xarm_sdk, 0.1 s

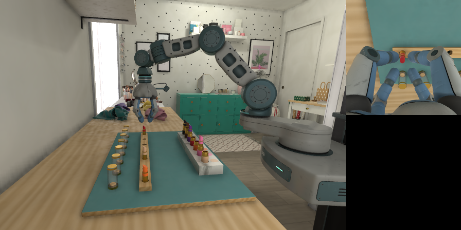R 630 -210 104, -1 0 -100, 54 84 0, 30, tips 0 -25 158, 25 0 158, 0 25 158, -25 0 158. Base. Camera 466 597 282, 5 -98 -20, -100 -5 2
arm.set_servo_cartesian([630.0, -209.7, 103.7, -179.8, -0.6, 147.3])
arm.set_gripper_position(161)
arm.move_thumb(0.0, -24.6, 157.6)
arm.move_index(25.0, 0.0, 157.6)
arm.move_middle(0.0, 24.8, 157.7)
arm.move_ring(-24.6, 0.0, 157.5)
base.move(0.0, 0.0, 0.0)

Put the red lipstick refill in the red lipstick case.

arm.set_servo_cartesian([637.4, -210.2, 92.6, -179.9, -0.1, 147.2])
arm.set_gripper_position(162)
arm.move_thumb(0.0, -24.8, 157.7)
arm.move_index(25.2, 0.0, 157.7)
arm.move_middle(0.0, 24.7, 157.7)
arm.move_ring(-24.5, 0.0, 157.8)
base.move(0.2, 0.0, 0.0)
